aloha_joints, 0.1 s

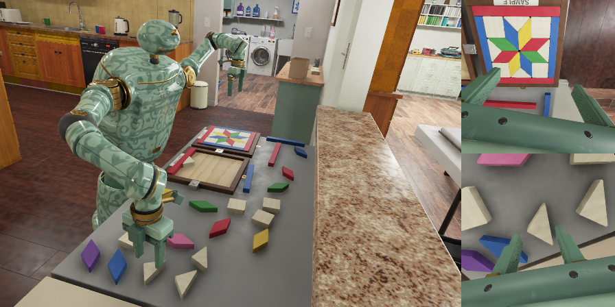R joints 111 60 -101 52 -115 100 -127, 597 -571 51, 0 0 -100, 100 -5 0, 51. L joints 27 118 15 130 159 -106 75, 382 341 246, 0 0 -100, 0 100 0, 110. Torso joints 137. Base. Camera 962 -982 592, -36 83 -43, 90 43 8
[0.464, 2.063, 0.262, 2.267, 2.780, -1.858, 1.311, 1.00, 1.940, 1.055, -1.756, 0.909, -1.999, 1.750, -2.217, 0.47, 0.137, 0.000, 0.000, 0.000]

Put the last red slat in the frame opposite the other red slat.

[0.468, 2.056, 0.256, 2.262, 2.780, -1.861, 1.307, 1.00, 1.940, 1.055, -1.756, 0.910, -2.000, 1.749, -2.215, 0.47, 0.137, 0.000, 0.000, 0.000]
